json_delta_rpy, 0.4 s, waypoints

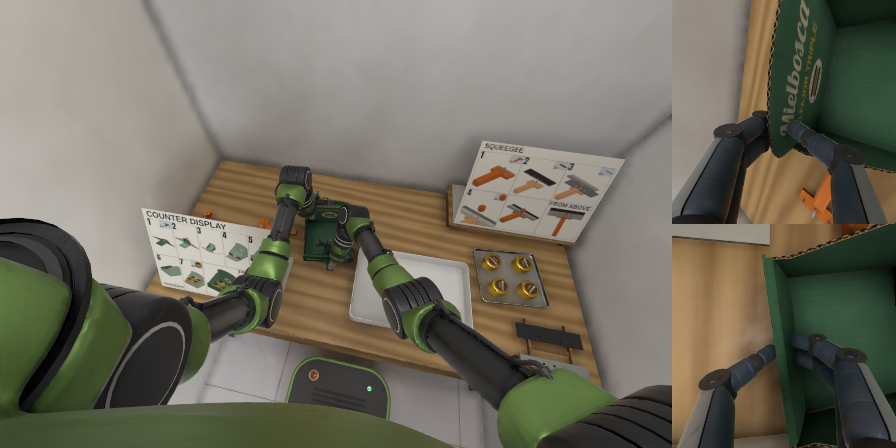R 503 130 24, 9 36 -93, 98 11 14, 15, tips 0 -15 144, 12 15 146, -12 19 146. L 655 210 123, 60 -4 -80, -79 -15 -59, 0, tips 0 12 143, 12 -5 145, -12 -4 145. Base. Head 12 58. Camera 102 16 922, 52 11 -85, 21 -98 0

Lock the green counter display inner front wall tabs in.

{"right": {"position": {"x": -4.6, "y": -1.6, "z": -1.8}, "rotation": {"roll": 1.6, "pitch": -9.1, "yaw": -3.3}, "grip": 0.00, "thumb": {"thumb_x": 0.0, "thumb_y": 14.0, "thumb_z": -6.0}, "index": {"index_x": 0.0, "index_y": -15.1, "index_z": -6.0}, "middle": {"middle_x": 0.0, "middle_y": -15.1, "middle_z": -6.0}}, "left": {"position": {"x": 0.3, "y": 0.1, "z": -0.6}, "rotation": {"roll": 0.1, "pitch": -0.4, "yaw": -0.1}, "thumb": {"thumb_x": 0.0, "thumb_y": -14.1, "thumb_z": -5.6}, "index": {"index_x": 0.0, "index_y": 21.6, "index_z": -13.7}, "middle": {"middle_x": 0.0, "middle_y": 16.0, "middle_z": -9.0}}}
